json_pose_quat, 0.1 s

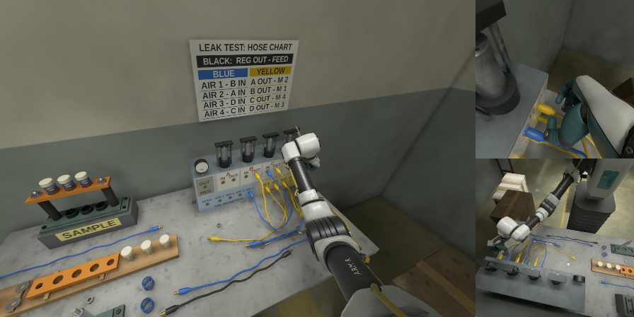R 587 -561 1006, 41 11 -90, -1 -99 -13, 15, tips 17 25 107, 17 67 108, 7 44 74, -10 40 66, -21 39 59. Base. Head -22 33. Camera 85 -38 1499, 76 -31 -56, -38 -93 1
{"arm": {"position": [0.587, -0.561, 1.006], "rotation": [0.062, -0.975, 0.018, -0.211], "gripper": 0.015, "thumb": [0.017, 0.025, 0.107], "index": [0.017, 0.067, 0.108], "middle": [0.007, 0.044, 0.074], "ring": [-0.010, 0.040, 0.066], "little": [-0.021, 0.039, 0.059]}, "base": [0.000, 0.000, 0.000], "head": [-0.385, 0.578]}

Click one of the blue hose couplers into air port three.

{"arm": {"position": [0.563, -0.561, 1.040], "rotation": [0.062, -0.976, 0.018, -0.210], "gripper": 0.019, "thumb": [0.017, 0.023, 0.107], "index": [0.017, 0.070, 0.108], "little": [-0.022, 0.039, 0.059]}}
